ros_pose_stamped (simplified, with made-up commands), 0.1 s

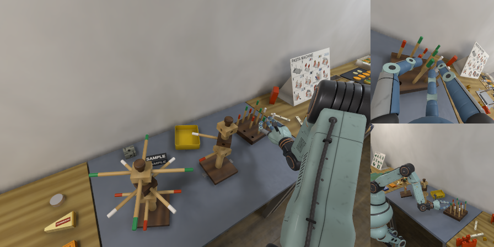R 415 -503 151, 91 -39 -12, -38 -92 8, 29, tips 0 -32 146, 13 12 156, -16 8 155. Base. Head -29 42. Camera 46 170 730, 65 -35 -67, -48 -88 0
pose: {position: {x: 0.4147, y: -0.5029, z: 0.1512}, orientation: {x: 0.740, y: -0.122, z: 0.643, w: 0.158}}
gripper: {position: 0.0289}
thumb: {thumb_x: 0.0000, thumb_y: -0.0318, thumb_z: 0.1463}
index: {index_x: 0.0129, index_y: 0.0123, index_z: 0.1559}
middle: {middle_x: -0.0157, middle_y: 0.0082, middle_z: 0.1554}
base: {forward: 0.0000, left: 0.0000, turn_left: 0.000}
head: {pan: -0.499, tilt: 0.738}

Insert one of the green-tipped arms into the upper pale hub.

pose: {position: {x: 0.4169, y: -0.5052, z: 0.1472}, orientation: {x: 0.740, y: -0.122, z: 0.642, w: 0.158}}
gripper: {position: 0.0284}
index: {index_x: 0.0126, index_y: 0.0121, index_z: 0.1558}
middle: {middle_x: -0.0157, middle_y: 0.0084, middle_z: 0.1552}
base: {forward: -0.0001, left: -0.0001, turn_left: -0.001}
head: {pan: -0.496, tilt: 0.738}
